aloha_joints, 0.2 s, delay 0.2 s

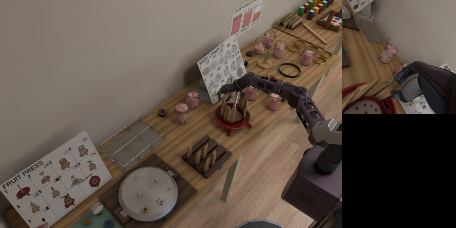R joints 86 52 -93 58 108 -44 -23, 639 -335 171, 5 5 -100, 93 36 7, 22, tips 13 22 105, 20 56 106, 5 56 106, -8 34 53, -18 33 48. Torso joints 642. Base. Camera 105 755 1331, 44 -51 -74, -76 -65 0
[1.494, 0.905, -1.630, 1.008, 1.877, -0.770, -0.393, 0.27, 0.013, 0.022, 0.105, 0.020, 0.056, 0.106, 0.005, 0.056, 0.106, -0.008, 0.034, 0.053, -0.018, 0.033, 0.048, 0.642, 0.000, 0.000, 0.000]

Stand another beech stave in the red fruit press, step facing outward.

[1.524, 0.911, -1.629, 1.020, 1.866, -0.797, -0.375, 0.25, 0.013, 0.023, 0.104, 0.020, 0.056, 0.105, 0.005, 0.056, 0.106, -0.008, 0.034, 0.055, -0.018, 0.032, 0.049, 0.642, 0.000, 0.000, 0.000]
